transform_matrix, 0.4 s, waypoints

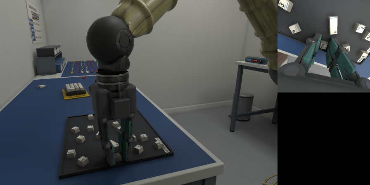R 713 161 891, 0 0 -100, -90 -44 0, 24. Camera 652 521 1129, 3 -96 -28, -100 -3 -1
matrix: 0.441 -0.897 -0.001 0.713 -0.897 -0.441 0.004 0.161 -0.004 -0.001 -1.000 0.891; gripper: 0.024

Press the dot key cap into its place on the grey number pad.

matrix: 0.441 -0.897 -0.001 0.714 -0.897 -0.441 0.004 0.160 -0.004 0.000 -1.000 0.892; gripper: 0.000
